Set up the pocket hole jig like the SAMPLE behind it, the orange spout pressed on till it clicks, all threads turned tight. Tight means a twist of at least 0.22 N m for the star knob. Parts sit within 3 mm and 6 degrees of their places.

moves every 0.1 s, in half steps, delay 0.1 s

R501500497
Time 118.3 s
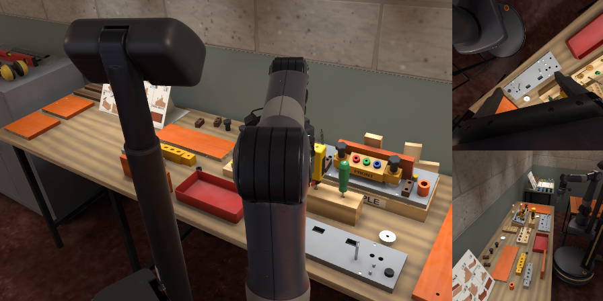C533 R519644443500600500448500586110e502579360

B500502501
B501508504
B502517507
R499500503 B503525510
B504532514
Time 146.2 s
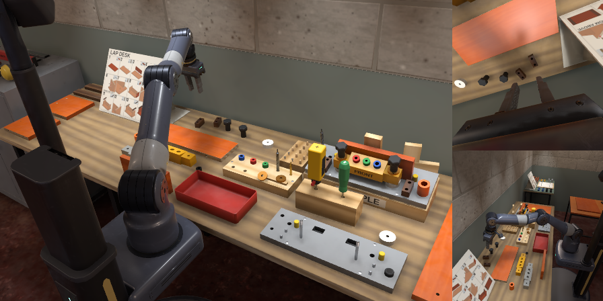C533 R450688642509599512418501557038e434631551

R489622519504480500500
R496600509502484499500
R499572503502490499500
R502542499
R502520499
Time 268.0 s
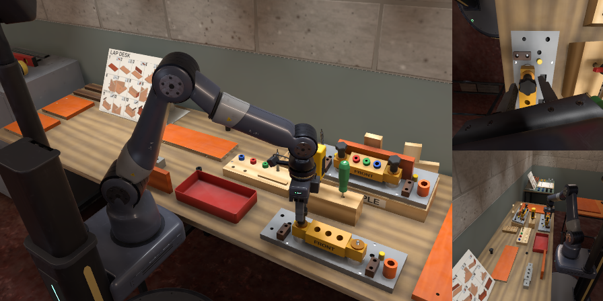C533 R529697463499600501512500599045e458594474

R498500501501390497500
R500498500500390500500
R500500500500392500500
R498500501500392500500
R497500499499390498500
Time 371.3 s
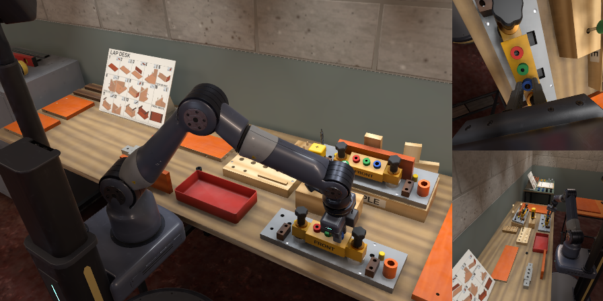C533 R551705446514597521557475578020e472608459

R499508503
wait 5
R498498501
hold
hold
hold
R500500500500500500510
hold
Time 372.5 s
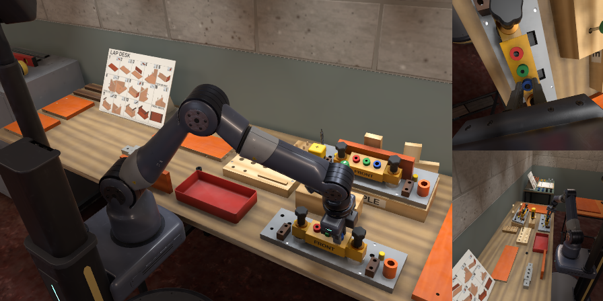C533 R551706446514597521557475578020e473609459

hold
R498498501
R497490499
R496474496
R487454502500500500508
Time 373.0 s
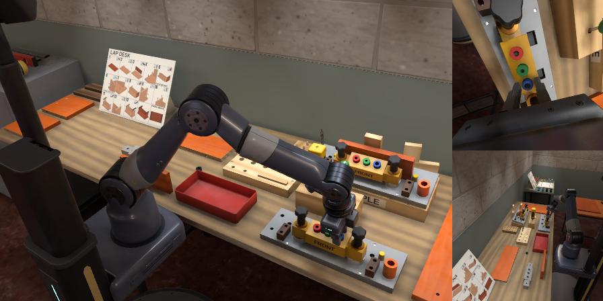C533 R551703445514597521557475578030e472608459

R471430523
R453424548498500501500
R434444574496500502500
R420466590496500502500
R416484596497500504500
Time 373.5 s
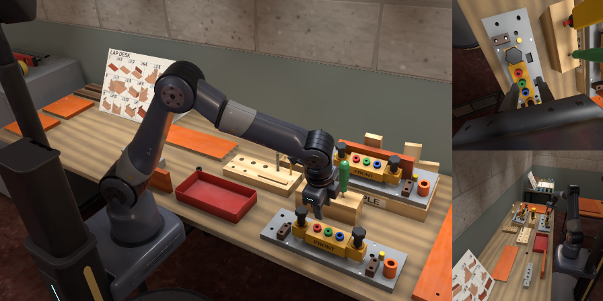C533 R538688460513597519557477578038e456593469

R415494597496500504500
R416498596496500504500
R415498594496500504500
R414500595496500504500
R417500593496500504500
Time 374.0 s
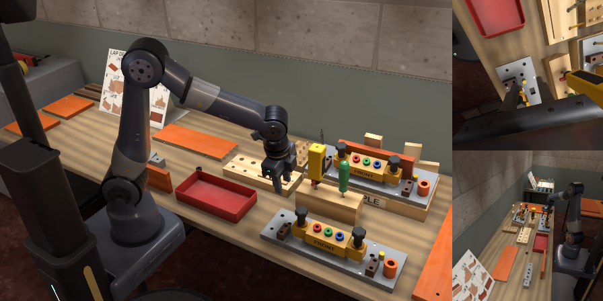C533 R515687487510598514558483579038e437584480

R418500595496500504500
R418500595496500504500
R415500594496498504500
R415500594496500504500
R416500596496500504500
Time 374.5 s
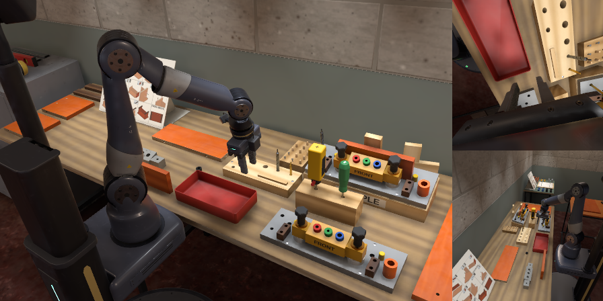C533 R492688514507599509559489580038e423581485

R417500598497500504500
R420500594498500505500
R418500595496500506500
R416504596496500504500
R420514594497500504500
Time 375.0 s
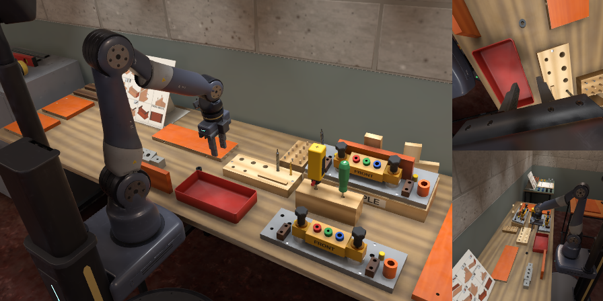C533 R469688540504600504559495581038e418580489

R423530592498500505500
R429554585498500505500
R444580566497500504500
R462594548497500504500
R480590528
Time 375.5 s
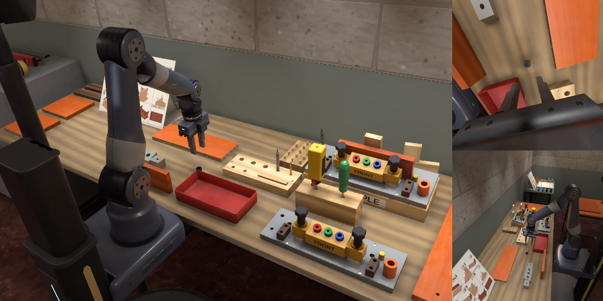C533 R452705560501600500559499581038e424585508

R492570511
R496546502501500502500
R500526500
hold
R502502499
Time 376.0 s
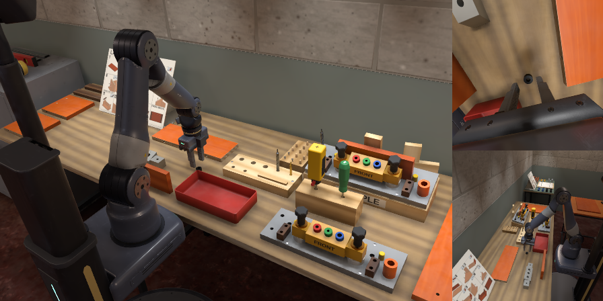C533 R451717562500600500559500581038e428589517

hold
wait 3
R501500497
R503500496
hold
hold
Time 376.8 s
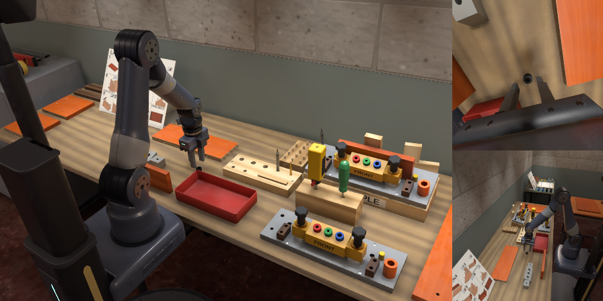C533 R452717562500600500559500581038e428589517

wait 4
R500508500
R500516500
R500518500
R501518497500500500493
R501520497
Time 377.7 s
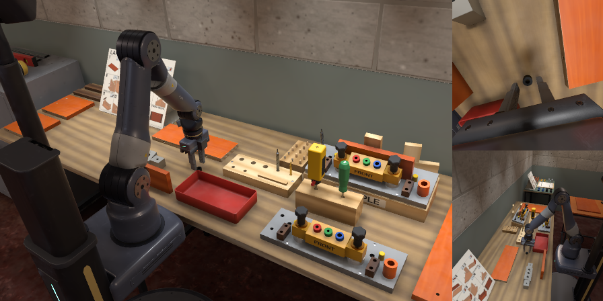C533 R452720562500600500559500581038e430591520

R500518500
R500514500
R500510500
hold
R501500497
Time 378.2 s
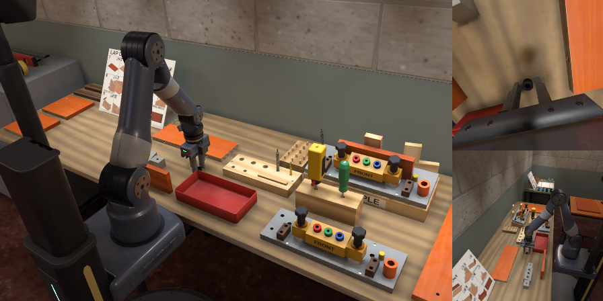C533 R452724562500600500559500581031e431593523

R501498497500500500484
hold
hold
hold
hold
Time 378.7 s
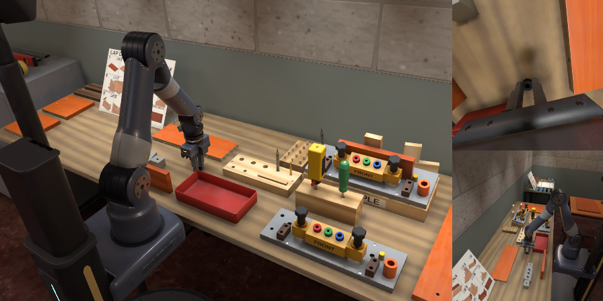C533 R452724562500600500559500581020e431593523

R499500498500500500492
hold
hold
R500488500500500500504
R501472497
R509442491
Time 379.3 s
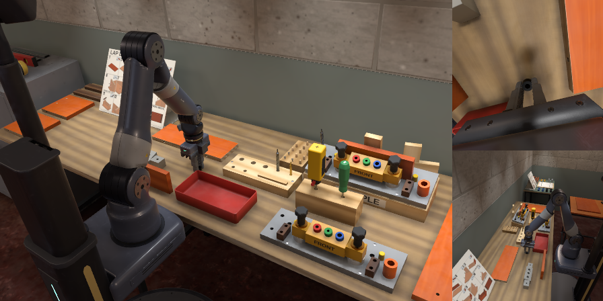C533 R452723562500600500559500581019e431593522

R520420477
R541424452
R563442430
R578468416
R584488408
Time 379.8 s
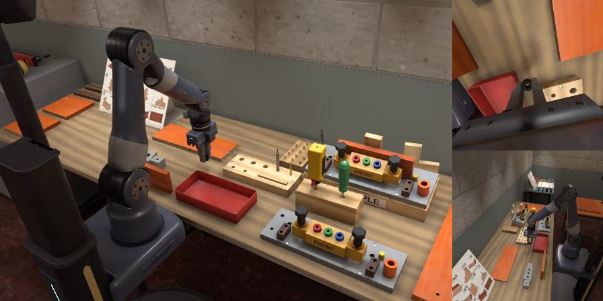C533 R465705548499600501559500581020e428584503

R584498408
R586500408
R586500408
R586502408
R586502408
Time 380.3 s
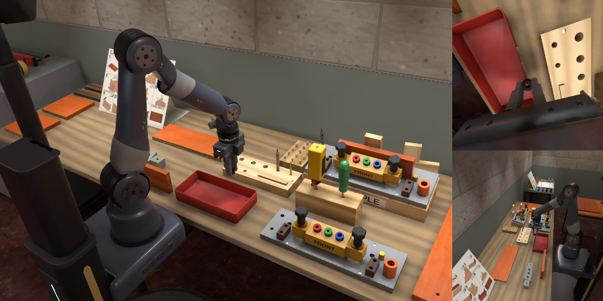C533 R487705522499600501559500581020e436584495

R587500407
R586502408
R586504408
R584510408
R580520415
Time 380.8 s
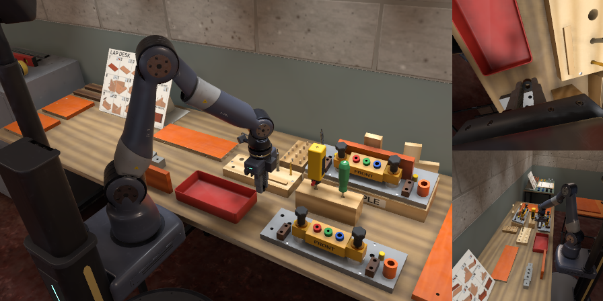C533 R510705497499600501559500581020e449589487

R560536436
R537546461
R518542482
R506530495
R499514498
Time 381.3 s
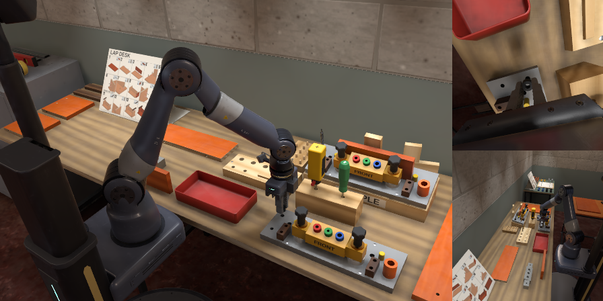C533 R519714487499600500559500581020e459595484

hold
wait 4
R499500503
hold
R498498501
hold
